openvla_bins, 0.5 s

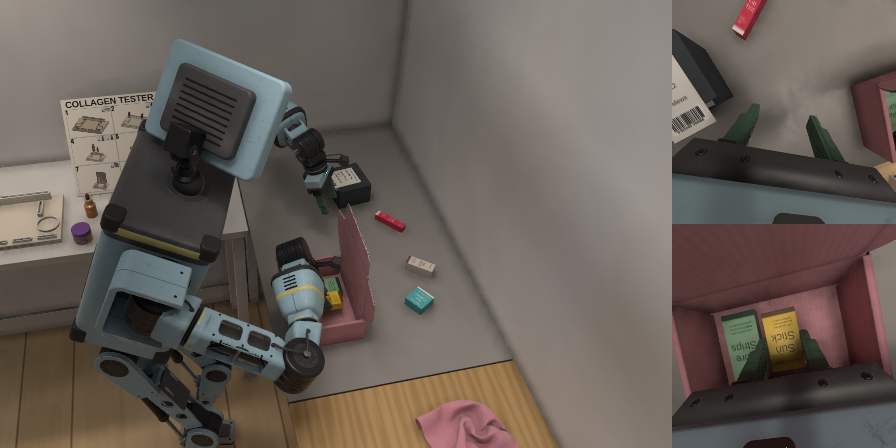R -28 198 1817, 37 60 71, 25 67 -70, 43. L -21 -65 2006, 27 76 59, -29 65 -70, 66. Base. Camera 1464, 5 -72 -69

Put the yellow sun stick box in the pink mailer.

126 142 142 128 127 129 136 128 128 128 128 128 128 153 128 128 128
